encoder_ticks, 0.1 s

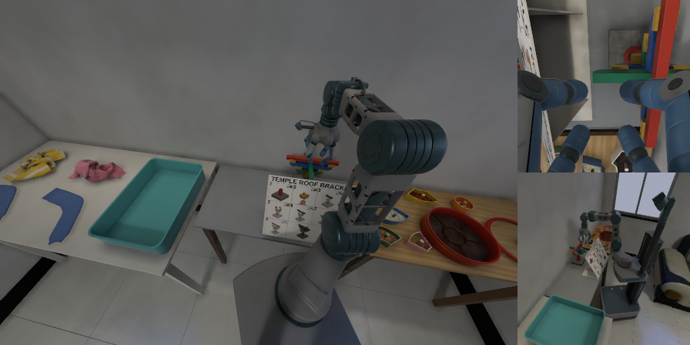R joints 60 -46 1 101 1 77 56, 464 -227 1065, 1 -1 -100, 33 -94 1, 50, tips 0 -34 157, 34 0 157, 0 34 157, -34 0 157. Torso joints 581. Base. Head -15 48. Camera 16 143 1552, 65 -17 -74, -26 -97 0
2734,1523,2064,3201,2055,2920,2685,50,0,-34,157,34,0,157,0,34,157,-34,0,157,581,0,0,2048,1876,2593

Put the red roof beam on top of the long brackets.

2746,1503,2046,3212,2046,2933,2701,50,0,-34,157,35,0,157,0,35,157,-35,0,157,581,0,0,2048,1877,2593
